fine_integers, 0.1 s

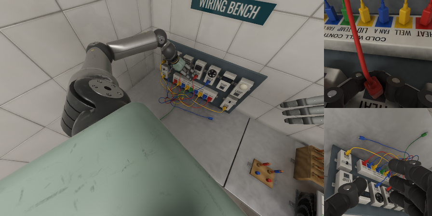R 503 -72 1298, 5 44 -90, -87 46 18, 27, tips 0 -23 145, 23 21 146, 0 21 146, -23 21 146. L 619 442 1062, 56 -12 -82, -3 98 -17, 0, tips 0 4 139, 23 -78 145, 0 -3 142, -23 -81 144. Base. Camera 97 56 1573, 35 41 -84, 77 -64 0
50347,-7165,129802,-14035,24479,5369,2682,0,-2305,14480,2303,2146,14631,0,2146,14632,-2303,2147,14632,61884,44168,106166,-1083,25459,-2064,0,0,442,13893,2303,-7758,14528,0,-292,14242,-2303,-8149,14352,0,0,0

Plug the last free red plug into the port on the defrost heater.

50386,-7215,129794,-14030,24463,5381,2673,0,-2303,14439,2303,2157,14626,0,2157,14626,-2303,2157,14626,61883,44118,106235,-1154,25477,-2005,0,0,-1669,12512,2303,-7786,14515,0,3461,11063,-2303,-7822,14508,42,23,-11
